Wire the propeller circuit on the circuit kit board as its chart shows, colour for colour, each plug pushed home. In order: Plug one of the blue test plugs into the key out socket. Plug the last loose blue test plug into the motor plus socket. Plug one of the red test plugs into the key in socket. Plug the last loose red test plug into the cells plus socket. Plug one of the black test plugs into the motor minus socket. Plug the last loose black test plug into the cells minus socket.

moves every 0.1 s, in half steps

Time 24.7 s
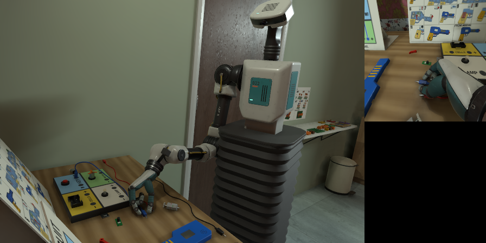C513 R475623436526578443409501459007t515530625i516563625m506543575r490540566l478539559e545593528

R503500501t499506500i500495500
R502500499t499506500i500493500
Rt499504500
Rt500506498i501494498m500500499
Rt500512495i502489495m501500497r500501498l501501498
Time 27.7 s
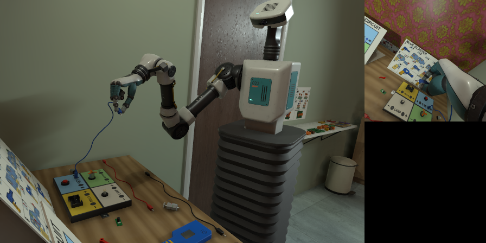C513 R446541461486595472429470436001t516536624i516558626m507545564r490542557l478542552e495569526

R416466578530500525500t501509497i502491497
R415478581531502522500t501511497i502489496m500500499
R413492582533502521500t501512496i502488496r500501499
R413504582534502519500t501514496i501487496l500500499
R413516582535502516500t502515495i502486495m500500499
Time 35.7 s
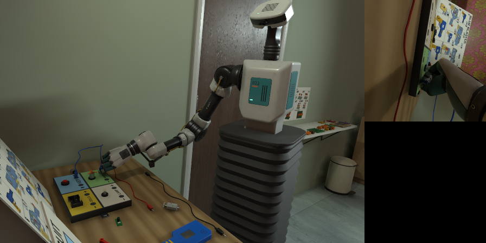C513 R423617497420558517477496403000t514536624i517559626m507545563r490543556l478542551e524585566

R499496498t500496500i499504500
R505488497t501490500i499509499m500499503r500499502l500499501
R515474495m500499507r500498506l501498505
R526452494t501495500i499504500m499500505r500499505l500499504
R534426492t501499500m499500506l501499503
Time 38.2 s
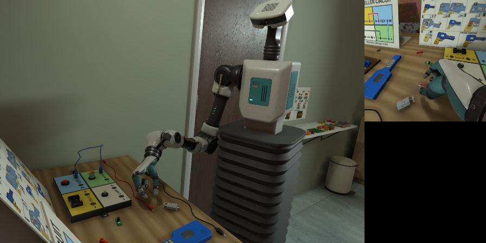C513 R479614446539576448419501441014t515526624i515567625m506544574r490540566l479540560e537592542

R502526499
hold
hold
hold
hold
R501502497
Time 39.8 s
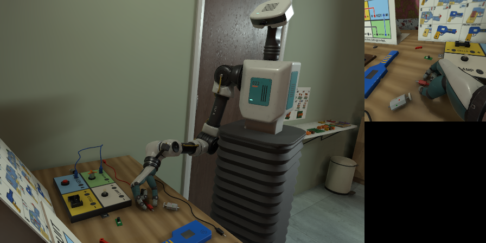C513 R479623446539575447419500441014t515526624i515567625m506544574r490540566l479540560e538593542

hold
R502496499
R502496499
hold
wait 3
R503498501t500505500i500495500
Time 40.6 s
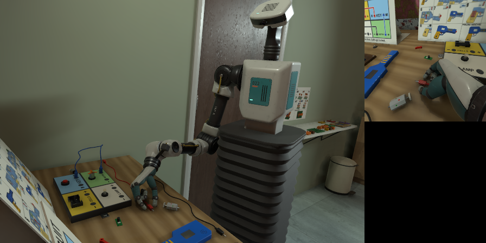C513 R479623446539575447419500441014t515527624i515567625m506544574r490540566l479540560e538593542

R503500501
Rt500505500i500495500
Rt499505500i500494500
Rt499505500i500495500
Rt499505500i501494500
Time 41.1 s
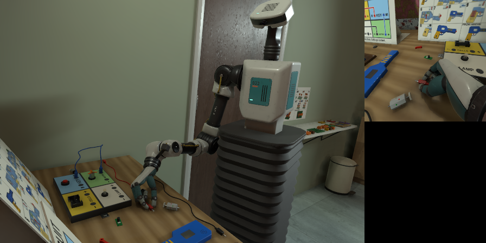C513 R479623446539575447419500441004t516533625i516559626m506544574r490540566l479540560e538593542

Rt499506500i501494500
Rt499505499i501496499
Rt499510496i501491496m500500498r500500499l500500499
Rt500515494i502487494m500500497r500500497l501500497
Rt500516494i502486494m500500497
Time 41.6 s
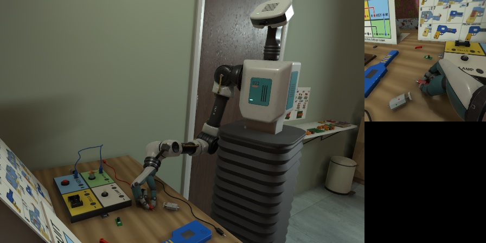C513 R479623446539575447419500441001t516535625i516557625m506544572r490540564l479540558e538593542

R501490497t500511497i502491497m500500497r500500497l501501497
R501478497t499506498i501494498m500500497r500500497l500500498
R496452500501500502500m500500497l500500498
R487426505504500504500t500507498m500500497r500500497l500500498
R471408508516498514500t501508498i501493498m500500497r500501498l500501498
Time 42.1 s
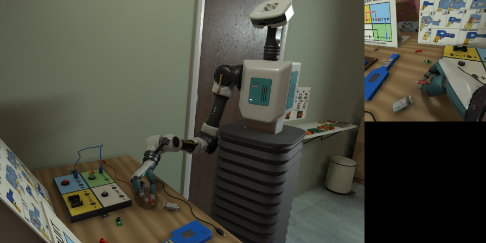C513 R477615446538576448419500441001t515534624i516557625m506544568r490540560l479540554e535592542

R451404514529494526500t501509497i501492497m500500497r500501498l500501498
R434412515539492537500t502511497i502490497m500500497r499501498l500501498
R427434519545492540500t502512496i502489496
R425454520546492542500t501513496i502487496m500501498r500501498
R427466519546492542500t501514495i502486494l500501499
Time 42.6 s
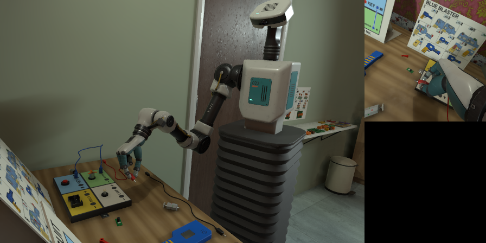C513 R460597451513596477424495436001t516535624i516557626m506545564r490541557l478541552e523587528

R431474519546492542500r500501499
R431480519546492542500r499501499
R431486519546492542500i502487495
R429490520546492542500
R427496523546490542500
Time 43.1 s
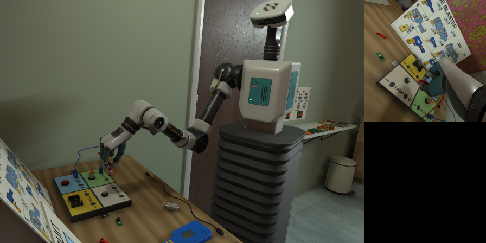C513 R442593457481597511430494429001t516535624i516557625m506545563r490543556l478542551e520582515

R423502525546490542500
R417514526547492544500
R413532528544492543500
R425552524536492536500
R445566521526494525500
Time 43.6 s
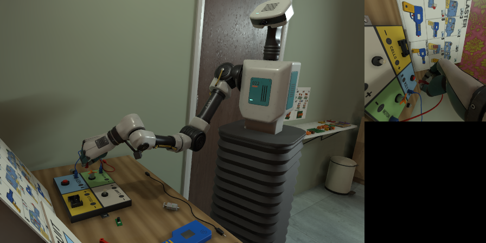C513 R417598465445571544437499423001t516535624i516557625m506545563r489543556l478542551e516579513

R471564513513496513500
R489552505505496506500
R498532501t502512496i502488496
Rt501507498i501493498
Rt501506498i501494498r500500501l501499500
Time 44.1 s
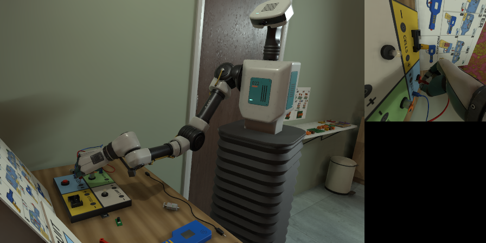C513 R412609467440564547438500421001t516535624i516557625m506545563r489543556l478542551e516580514

Rm500499501l501499501
hold
R503498501m500499501r500500501
R504500503499500503500
R504504503
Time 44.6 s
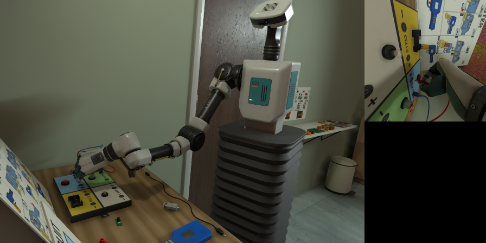C513 R412609467439564547439499421001t516535624i516557625m507544564r490542557l478541552e516580514

R504506503498500501500
R504506503498500501500
R504504503
R503504501499500503500
R503502501
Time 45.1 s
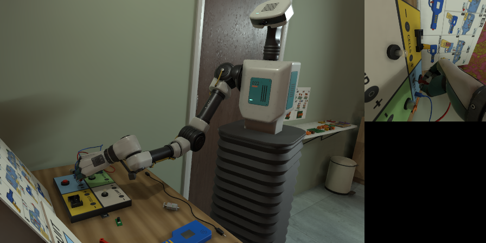C513 R412612467438564546439497421001t516535624i516557625m507544564r490542557l479541552e516581515

R503504501
R503502501
R503502501
R503502501
R503504501
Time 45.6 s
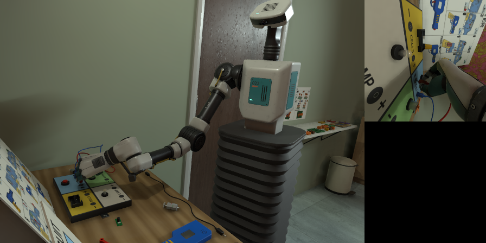C513 R412613467438564546439497421001t516535624i516558625m507544564r490542557l479541552e516581515

hold
Rt501508498i501492497
R503496501t502509498i502490497r500500499
Rt502510498m500501499r500501499l500500499
Rt502510497
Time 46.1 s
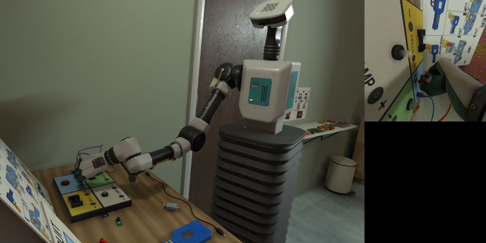C513 R412613467438564546439497421001t516535624i516558625m507545564r490543557l478541551e516581515

Rr500501499
Ri501489496m500500499
hold
Rt502513496i502486495
R503500501t502512496i502487495
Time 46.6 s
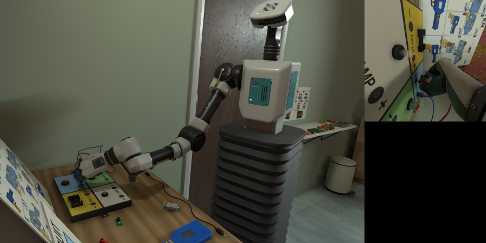C513 R412613467438564546439497421001t516535624i516557625m507545563r490543556l478541551e516581515

R501504502t502516495i503484494
R502506504501500497500t502518493i503482492
R502506504t503521492i504479491
R504508504t503523491i504477490
R504510504t503525489i505474488
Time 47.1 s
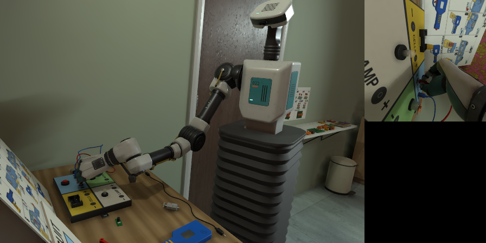C513 R412615467439564546439498421000t516536624i516557625m507545563r490543556l478541551e516581515

R504514504500502500500
R504518504t504524490
R504520504
R502520504
R503520505
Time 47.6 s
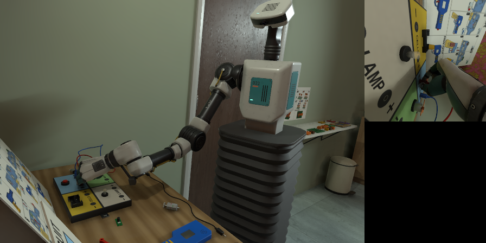C513 R412616467438564546438497421000t515537624i516558625m507545563r490543556l478541551e516581515

R503522505
R503526505501500497500
R499498498500500500500
hold
Rt507524490i505473487
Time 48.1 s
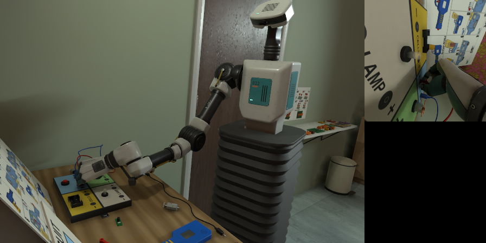C513 R412617467438564546438497421000t515536624i516557625m507545563r490543556l478541551e516581515

hold
hold
hold
hold
hold
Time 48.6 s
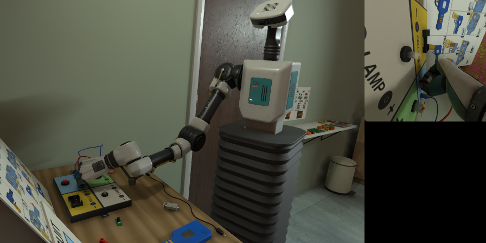C513 R412617467438564546438497421000t515536624i517557625m507545563r490543556l478541551e516581515

Rt507525489
hold
hold
hold
hold
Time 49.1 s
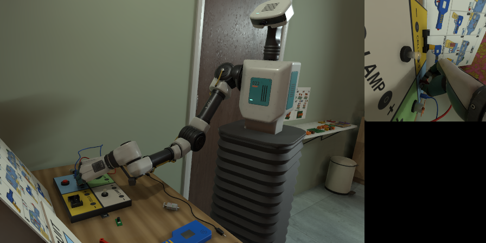C513 R412617467438564546438497421000t515536624i517557625m507545563r490543556l478541551e516581515

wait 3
R503496501t506518493i503482492
R503492501t502505498i501494498
Rt500499500i500501500
R504492498t499497500i499503500
R508482494t500495500i499505500m500500501
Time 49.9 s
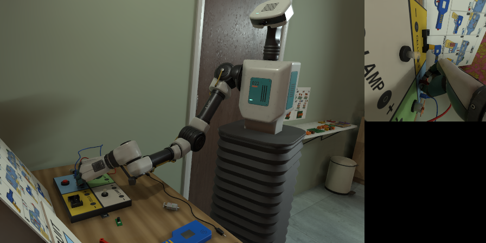C513 R412616467438564546438497421003t515534624i517559626m507545563r490543556l478541551e517581515

R515468490t500491500i498509499m500500502r500500503l501498503
R523446484t500494500i498507499m500499507r500498506l501498505
R528424484i499504500m500499504r500499504
R527402495499504503500m500499507r500498505
R522398521499508507500m500500505l500500502
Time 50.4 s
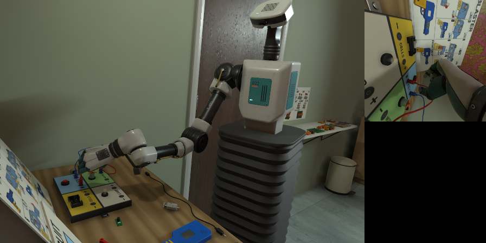C513 R417601464438564546438496422014t515527624i515568625m507544569r490541562l479539556e520582513

R512424563497510508500i500499500m500500505r500498503
R500454603499510507500r500500502l500500502
R495478623498510505500r500500502
R495484623500512504500l500500502
R498490624502512504500
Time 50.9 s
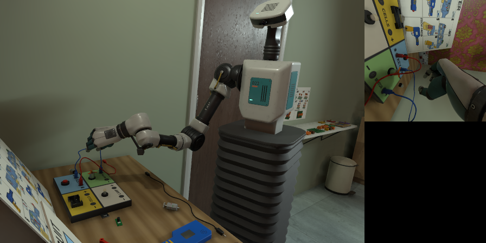C513 R417590486438561549432491427014t515526624i515567625m507543574r490540566l478539558e517585534

R498492622504512503500
R498500622504512500500
R498508622504514498500
R498526620504512496500
R496542612504508494500
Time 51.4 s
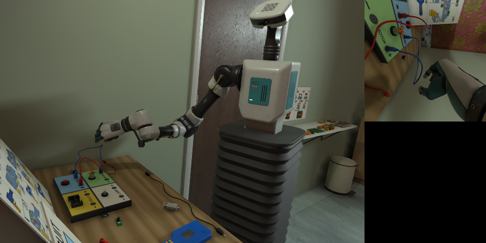C513 R415593521445560558424493435014t515526624i515567625m507543574r490540566l478539559e511577568

R493564593502504490500
R492580573498500487500
R494586546496498488500
R496578522497496490500
R498558505
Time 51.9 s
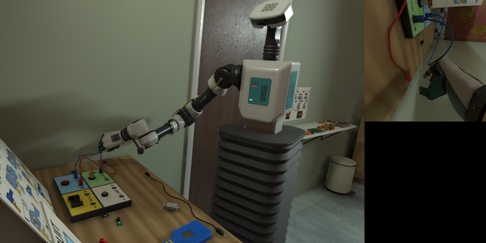C513 R413612538450565558424500435014t515526624i515567625m507543574r490540566l478539559e512571581

R500538500499498498500
R501518497
hold
R502498499
hold
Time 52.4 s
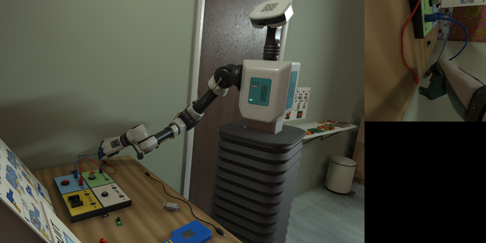C513 R413618538451566557425500434014t515526624i515567625m507543574r490540566l478539559e514573579

hold
hold
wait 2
R499498498
R499502498
R500506500
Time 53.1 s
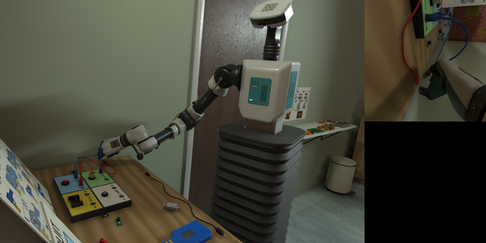C513 R413619538451566557425500434014t515526624i515567625m507543574r490540566l478539559e514574579

R500508500500498500500
R500508500
R501508497
R502506499
R502506499
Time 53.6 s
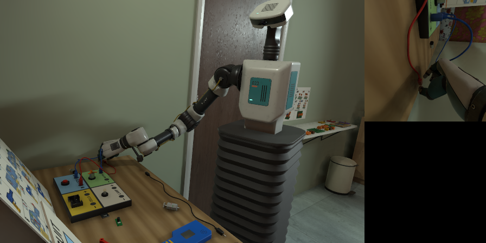C513 R413622538450566556425500434014t515526624i515567625m507543574r490540566l478539559e514575578

R502508499
R502506499
R502504499
R502502499
R502496499
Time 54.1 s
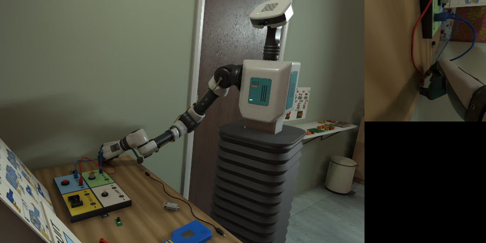C513 R413623538450566556425500434014t515526624i515567625m507543574r490540566l478539559e515576577

Rt501503500i501496499
Rt501507499i501492498m500500498r500500497l501500498
Rt501511498i501489497m500500497
Ri501491498m500500497r500500497l501501497
Rt501507498m500500497r500500497
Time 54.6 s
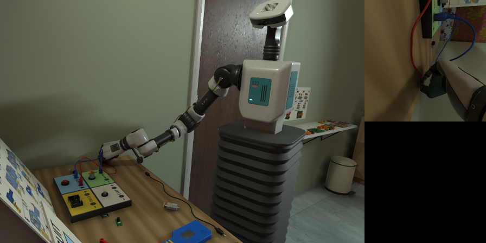C513 R413623538450566556425500434001t516534623i516558623m507543571r490540563l479540557e515576577

Rt500505499m500500497r500500497l501500498
Rt500501500i500500501m500500497r500500497l500500498
R502498499i500499500m500500497r500500497l500500498
Rt500502500i500498500m500500497r500501498l500500498
Ri500497499m500501498l500501498
